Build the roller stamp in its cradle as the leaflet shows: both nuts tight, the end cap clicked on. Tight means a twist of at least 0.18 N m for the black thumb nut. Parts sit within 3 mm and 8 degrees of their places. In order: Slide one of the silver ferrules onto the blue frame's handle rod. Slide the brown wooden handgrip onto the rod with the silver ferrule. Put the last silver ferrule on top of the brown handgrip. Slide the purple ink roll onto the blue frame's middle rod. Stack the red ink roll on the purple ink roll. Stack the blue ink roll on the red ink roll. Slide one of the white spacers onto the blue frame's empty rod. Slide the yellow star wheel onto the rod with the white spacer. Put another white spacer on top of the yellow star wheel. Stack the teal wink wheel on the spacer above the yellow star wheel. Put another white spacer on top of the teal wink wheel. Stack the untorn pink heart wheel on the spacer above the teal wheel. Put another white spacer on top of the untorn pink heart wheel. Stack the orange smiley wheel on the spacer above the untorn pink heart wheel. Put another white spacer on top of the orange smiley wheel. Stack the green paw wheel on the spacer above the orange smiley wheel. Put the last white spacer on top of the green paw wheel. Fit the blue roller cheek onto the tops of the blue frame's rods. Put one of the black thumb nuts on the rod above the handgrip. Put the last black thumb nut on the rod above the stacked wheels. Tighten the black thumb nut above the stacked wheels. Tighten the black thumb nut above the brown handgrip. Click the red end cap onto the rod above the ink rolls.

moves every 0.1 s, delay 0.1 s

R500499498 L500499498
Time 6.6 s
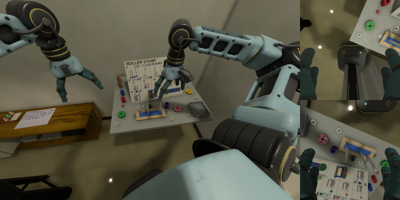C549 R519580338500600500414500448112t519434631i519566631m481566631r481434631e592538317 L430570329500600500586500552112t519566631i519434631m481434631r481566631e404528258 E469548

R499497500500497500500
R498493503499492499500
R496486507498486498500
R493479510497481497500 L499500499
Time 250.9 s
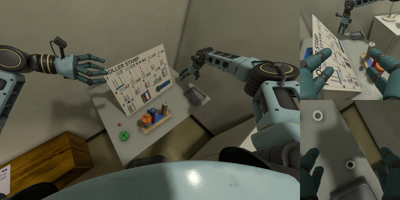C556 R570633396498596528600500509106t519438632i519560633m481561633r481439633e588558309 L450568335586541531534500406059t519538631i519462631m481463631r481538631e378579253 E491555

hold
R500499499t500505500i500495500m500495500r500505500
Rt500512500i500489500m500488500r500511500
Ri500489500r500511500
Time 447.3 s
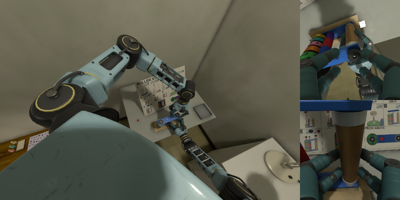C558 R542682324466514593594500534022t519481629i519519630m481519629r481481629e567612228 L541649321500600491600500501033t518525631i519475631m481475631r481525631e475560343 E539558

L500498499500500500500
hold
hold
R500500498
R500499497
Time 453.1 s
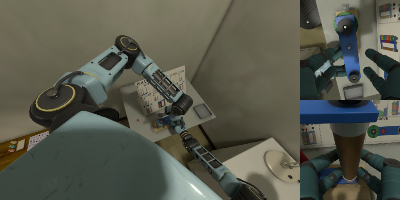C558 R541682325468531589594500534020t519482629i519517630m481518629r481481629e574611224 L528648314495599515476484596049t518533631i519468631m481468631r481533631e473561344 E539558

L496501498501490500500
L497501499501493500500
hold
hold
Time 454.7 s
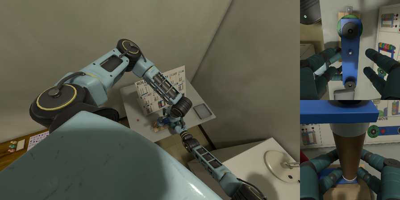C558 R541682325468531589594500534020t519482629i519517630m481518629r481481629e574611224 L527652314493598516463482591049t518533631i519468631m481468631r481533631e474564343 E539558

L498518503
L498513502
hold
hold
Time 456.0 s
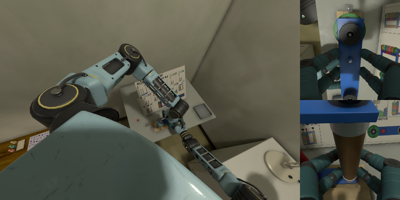C558 R541682325468531589594500534020t519482629i519517630m481518629r481481629e574611224 L526659315493598516463483591029t518522630i519477630m481477631r481522630e474568342 E539558

hold
hold
L499498500
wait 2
Rt500505499i499489496m499488496r499514496
Rt500502500i500496499m500496499r500505499
Rt500499500i500501500m500501500r500499500
Rt500497500i500503500m500503500r500497500
R499501500500500500500t500495500i500505500m500505500r500495500
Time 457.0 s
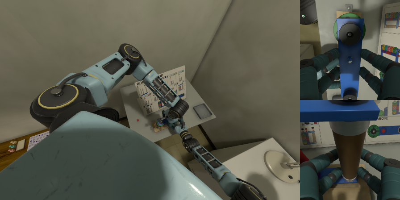C558 R541682325468531589594500534022t519480630i519519630m481520629r481480629e574611224 L526659315493598516463483591029t518522630i519477630m481477631r481522630e474567342 E539558

Rt500490501i500512501m500510501r500490501
Rm500510501r500491501 L500498498500500500500
Ri500508501m500507501
Rt500497501m500504501r500497501
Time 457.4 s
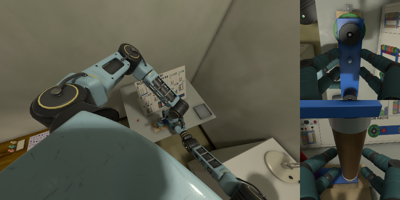C558 R541682325468531589594500534041t519471630i519529631m481528630r481471630e574611224 L526659315493599516463483591029t518522630i519477630m481477631r481522630e474567342 E539558

hold
hold
R500499499503500501500
R500499498506500502500
R500499497509500503500
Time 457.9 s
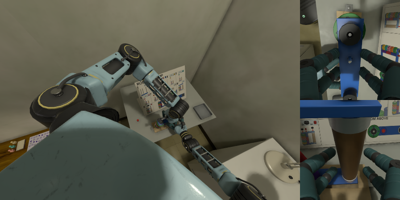C558 R541682325467530590594500534045t519469631i519530631m481531631r481469631e574611224 L526659315493599516463483591029t518522630i519477630m481477631r481522630e474567342 E539558

R500499497510500503500
R500499497510500504500
R500498497509500503500
R500498497506500502500
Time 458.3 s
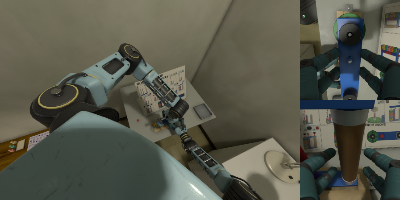C558 R541682324466518592594500534045t519469631i519530631m481531631r481469631e569612226 L526659315493599516463483591029t518522630i519477630m481477631r481522630e474567342 E539558

hold
R499499499
hold
hold
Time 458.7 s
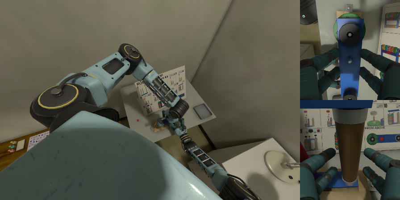C558 R541682324466514593594500534045t519469631i519530631m481531631r481469631e567612228 L526659315493599516463483591029t518522630i519477630m481477631r481522630e474567342 E539558

L499497499
L499495499
L499493499
L500493499
L500493499
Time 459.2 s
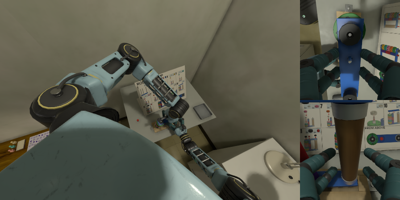C558 R541682324466514593594500534045t519469631i519530631m481531631r481469631e567612228 L526658315493599516463483591029t518522630i519477630m481477631r481522630e473567342 E539558

L500493499
L499493500499500499500t501473488
L498495502498501499500
L497497504496501498500
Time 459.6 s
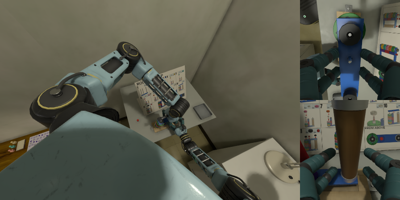C558 R541682324466514593594500534045t519469631i519530631m481531631r481469631e566612228 L526656315494599515463484592029t519522630i519477630m481477631r481523630e473566342 E539558

L497498505495501498500
L497499506494501498500
L497499507494501497500
L497499507494501497500
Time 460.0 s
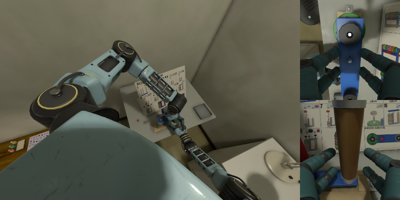C558 R541682324466514593594500534045t519469631i519530631m481531631r481469631e567612228 L525656317496600509464491593029t519522630i519477630m481477631r481523630e469565344 E539558

L497498506495501497500
L497498505495501498500
L497498504496501498500
hold
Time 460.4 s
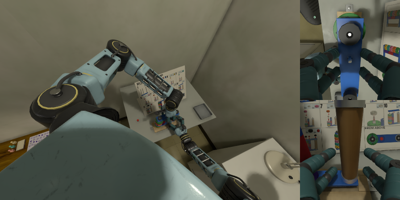C558 R541682324466514593594500534045t519469631i519530631m481531631r481469631e567612228 L525656319499600502465498594029t519522630i519477630m481477631r481523630e463565345 E539558

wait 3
L500498499
L500498498
L501499495502501501500
L502499492505502501500
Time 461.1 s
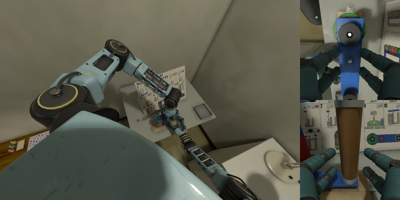C558 R541682324466514593594500534045t519469631i519530631m481531631r481469631e567612228 L524656320500600500465500594029t519522630i519477631m481477631r481523630e462565345 E539558

L503500489507502502500
L503500488507501502500
L502501491505501502500
hold
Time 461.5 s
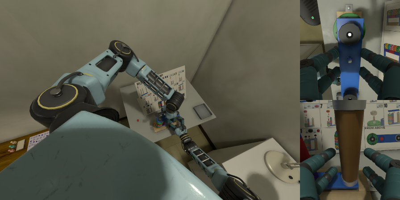C558 R541682324466514593594500534045t519469631i519530631m481531631r481469631e567612228 L525657317498600507467493594029t519522630i519477631m481477631r481523630e466566344 E539558

L500500498
L499500498e505498499
L500500497
L500499496
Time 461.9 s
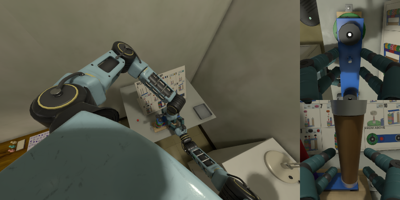C558 R541682324466514593594500534045t519469631i519530631m481531631r481469631e567612228 L525658316497600509468491594029t519522630i519477631m481477631r481523630e468566344 E539558

L501498496
L501498496
L500499498499500499500
L499499501498500499500
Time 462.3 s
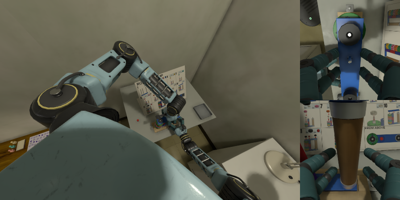C558 R541682324466514593594500534045t519469631i519530631m481531631r481469631e566612228 L526658315497600509468491594029t519522630i519477631m481477631r481523630e469566343 E539558

L498499503496500498500
L497500505496500498500
L497501505495500498500
L497501506495500498500t499473488i501542475m501542473r501458474
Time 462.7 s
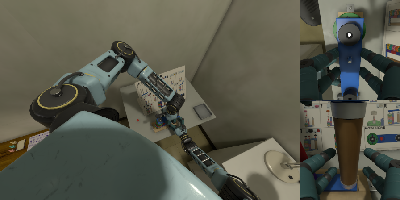C558 R541682324466514593594500534045t519469631i519530631m481531631r481469631e566612228 L525658316498600506468494594029t519522630i519477631m481477631r481523630e467566344 E539558

L497502505495500498500
L497502505496500498500
hold
hold
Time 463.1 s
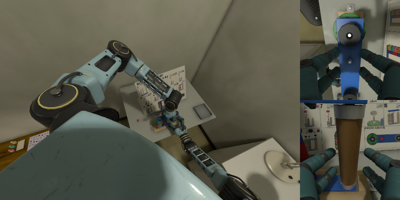C558 R541682324466514593594500534045t519469631i519530631m481531631r481469631e566612228 L525658319500600500467500594029t518522630i519477630m481477631r481523630e463566345 E539558

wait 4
L499500498
L499499498
L499498499
L500497499
L501498499501500498500
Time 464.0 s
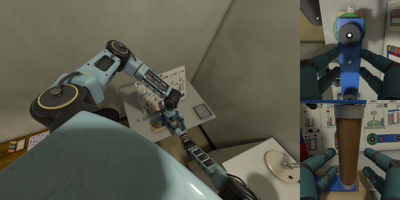C558 R541682324466514593594500534045t519469631i519530631m481531631r481469631e566612228 L524658319500600499467501594029t518522630i519477630m481477631r481523630e462566345 E539558

L502498499
hold
hold
hold
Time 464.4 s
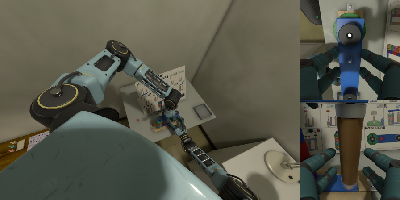C558 R542682324466514593594500534045t519469631i519530631m481531631r481469631e567612228 L525658319501600500467501594029t518522630i519477630m481477631r481522630e462566345 E539558

L500498499
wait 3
L501498499
L501499499500501498500
hold
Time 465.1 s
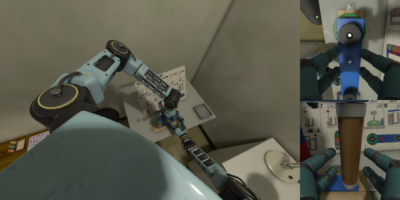C558 R541682324466514593594500534045t519469631i519530631m481531631r481469631e567612228 L525658319502600500467501594029t518522630i519477630m481477631r481522630e462566345 E539558

L500499499
L500500499
L499501498
hold
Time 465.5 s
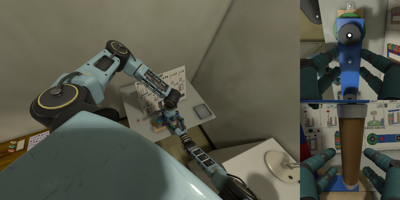C558 R542682324466514593594500534045t519469631i519530631m481531631r481469631e567612228 L525659319503600499468501595029t518522630i519477630m481477631r481523630e462566345 E539558

hold
L500499499
hold
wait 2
R501499499504500502500 Lt500474489m501542473
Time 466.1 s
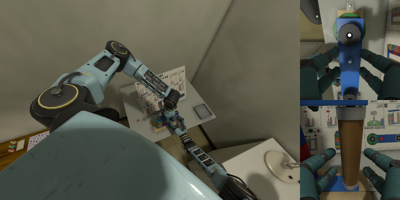C558 R542682324466514593594500534045t519469631i519530631m481531631r481469631e567612228 L525659319503600499467501595029t518522630i519477631m481477631r481523630e462566345 E539558

R501498498507500503500 Li501541476r501459475
R500498498508500503500 Lt500475490i501541477m501541474
R499497498506500502500
Lr501460476
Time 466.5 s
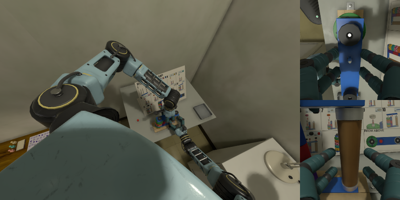C558 R542682324466508594594500534045t519469631i519531631m481531631r481469631e561613231 L525659319503600500467501595029t518522630i519477631m481477631r481523630e462566345 E539558

hold
hold
Rt500506500i500495500m500494500r500506500
Rt500510500m500490500r500510500
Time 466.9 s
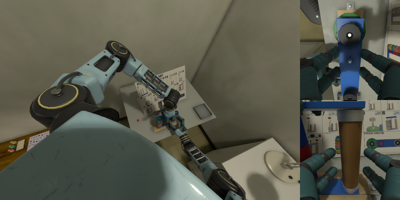C558 R542681324466505594594500534045t519469631i519531631m481531631r481469631e557613233 L525659319503600499468501595029t518522630i519477631m481477631r481523630e462566345 E539558

Rt500505500i500495500m500493500r500505500
Rt500506500i500495500m500495500r500505500
Ri500495500m500496500r500504500
Rt500501500i500499500m500499500r500502500
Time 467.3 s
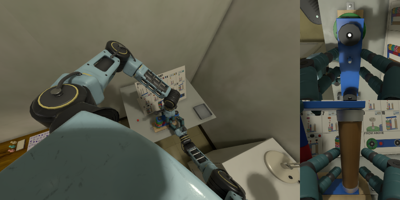C558 R542681324466505594594500534033t519477631i519525631m481524631r481476631e556613233 L525659319503600499468501595029t518522630i519477631m481477631r481523630e462566345 E539558

Rt500509496i500486495m500484495r500515495
Rt500518493i500474489m500472488r500526489
Rt500518493i500474489m500472488r500526488
Rt500515494i500477491m500475489r500523490
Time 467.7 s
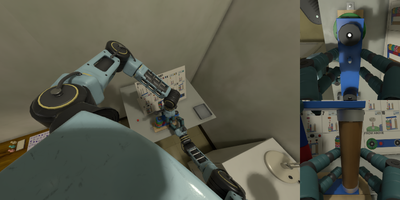C558 R542681324466505594594500534026t519480630i519522630m481522631r481479631e556613233 L525659319503600499468501595029t518522630i519477631m481477631r481523630e462566345 E539558

Ri500479492m500477491r500522491 L500500498t500481493i500532485m500533483r500468484
Rt499514495i500480493m500478491r500521492 Lt500493498i500512496m500512496r500488496
Lt500501500i500499500m500499500r500501500
Ri500481493 L501500499500500500500t500503500i500497500m500497500r500503500
Lt500505500i500495500m500495500r500505500
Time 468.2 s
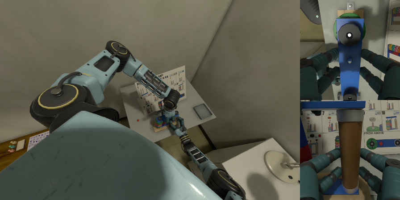C558 R542681324466505594594500534025t518480630i519521630m481521630r481480630e556613233 L525659319503600500468501595032t518524630i519475631m481475631r481524630e462566345 E539558

Lt500507501i500494500m500494500r500506500
hold
Lt500503501
Rt500513495r500520492
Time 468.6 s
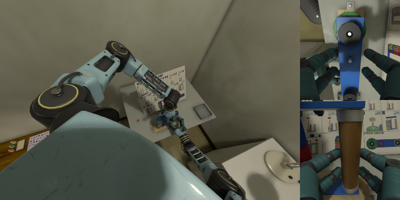C558 R542681324466505594594500534025t518480630i519521630m481521630r481480630e556613234 L525659319503600499468502595045t518531631i519470631m481470631r481530630e462566345 E539558

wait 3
Rt500514495i500480492r500522491
L500499498
Rm500477490
hold
hold
L500491498501500500500
L502480499502500500500t501495500i500504500m500505500r500496500
L511469503
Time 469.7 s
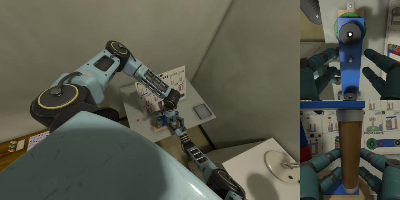C558 R542681324466505594594500534025t519479630i519521630m481521630r481480630e556613233 L525658319503600500468501595046t518531631i519469631m481469631r481530630e462566345 E539558

L522464507501499499500i500504500
L537472513501499498500t500494498i500511498m500510498r500490498
L546485517502499496500t500499500i500502500m500501500r500499500e528495496
Re492499504 L545498516502499496500t500494499i500509498m500510498r500491498
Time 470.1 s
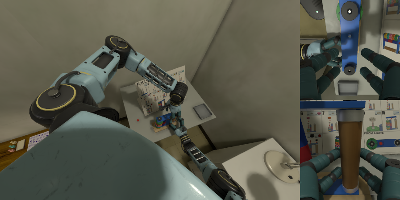C558 R542681324466505594594500534025t519480630i519521630m481521630r481480630e557613234 L533648323504600502467500594032t519524630i519476630m481477630r481524630e464562345 E539558

L536504513t500502501i500497501m500497501r500503501
L522504507501499497500
Lm500494501
hold
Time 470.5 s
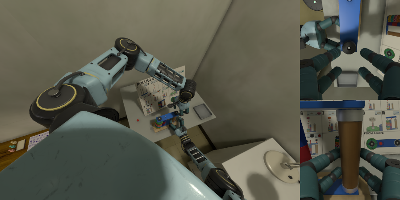C558 R542681324466505594594500534025t519479630i519521630m481521630r481480630e554612234 L545649327507600503466500594033t519525631i519476631m481476631r481524630e473562343 E539558

L500500499
L500500499500500500500
hold
hold
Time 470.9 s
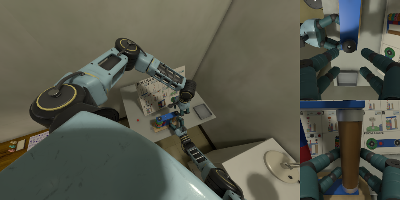C558 R542681324466505594594500534025t519479630i519521630m481521630r481480630e554612234 L545649327508600503466500594035t519526631i519475631m481474631r481526631e473563343 E539558

L500506499
L500513498
L500517498
L500516498500496500500
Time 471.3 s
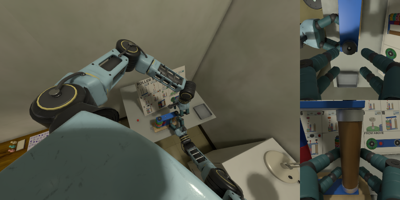C558 R542681324466505594594500534025t519479630i519521630m481521630r481480630e554612234 L545651327508600503466500594035t519526631i519475631m481474631r481526631e474564343 E539558

L498511501500478500500
L497505503500457500500
L494501505501441500500e500505499
L493500505501435500500e499504499
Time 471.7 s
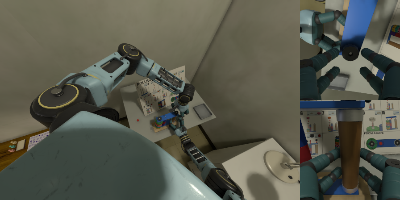C558 R542681324466505594594500534025t519479630i519521630m481521630r481480630e554612234 L545655328507600505439500579035t519526631i519475631m481474631r481526631e474567342 E539558

L491500504501434500500e499505499
L491500502500434500500e498507499
L490499500500434500500e497508499
Ri499480493m499476490r499522491 L490499499500433500500e497508499
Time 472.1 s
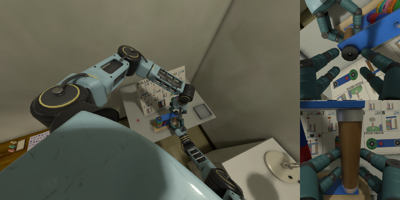C558 R542681324466505594594500534025t519479630i519521630m481521630r481480630e555612234 L542655329501600509401500512035t519526631i519475631m481474631r481526631e474569342 E539558

L490499497500433500500e496508499
L491500495500433500500e497509498
L492499493501434500500e497509498
L493500492501438500500t500495500i500504500m500505500r500496500e497509498
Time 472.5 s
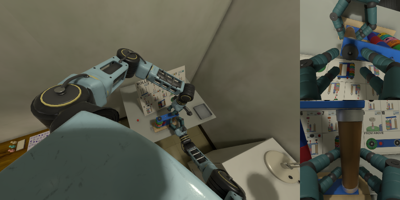C558 R542681324466505594594500534025t519479630i519521630m481521630r481480630e556613233 L538655329495600506422500437035t519526631i519475631m481474631r481526631e472571341 E539558

L496499494501456500500
L498500495500477500500i500504500
Lt500496500i500504500m500504500r500496500
Lt500496500i500504500m500504500r500496500
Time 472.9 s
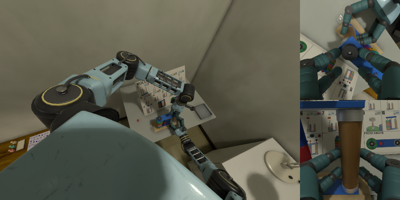C558 R542681324466505594594500534025t519479630i519521630m481521630r481480630e556613233 L537655327492600504460500408027t519521631i519478631m481478631r481522631e471574341 E539558

Lt500501500i500499500m500504500
Ri499481493m499477490r499522491 Lt500501500i500499500m500504500r500496500
Lm500504501r500496501
Lm500504500
Lm500505500r500496500
